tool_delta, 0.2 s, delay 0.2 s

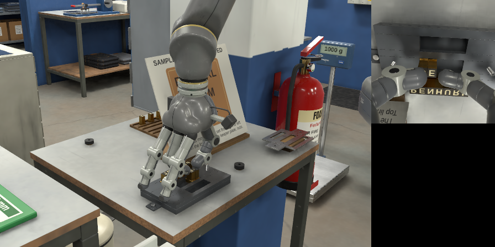R 15 403 784, -1 100 4, -68 2 -73, 13, tips 0 -20 158, 30 108 170, 0 16 161, -30 108 169. Base. Camera 446, 0 35 94, 100 -1 0

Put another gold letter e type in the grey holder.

R498500493500500500501t500500500i500503498m500501500r500503498 B500500500
